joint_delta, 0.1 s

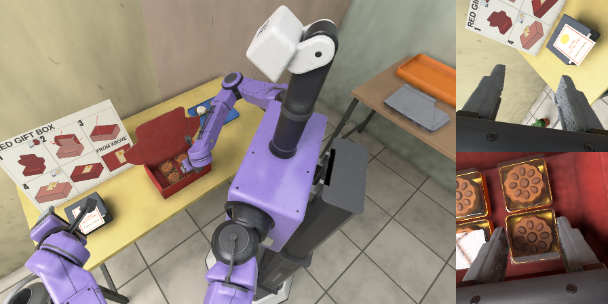R joints 71 32 77 123 2 118 85, 395 -93 43, 39 -23 -89, -49 -87 0, 57. L joints 79 102 115 128 83 56 -89, 493 345 340, 71 -32 -62, -64 6 -76, 61. Torso joints 754. Base. Camera 50 403 940, 20 -57 -80, -92 -39 4

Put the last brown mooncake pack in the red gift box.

R488501495493492488505494 L500501500500501499500500 B500500500
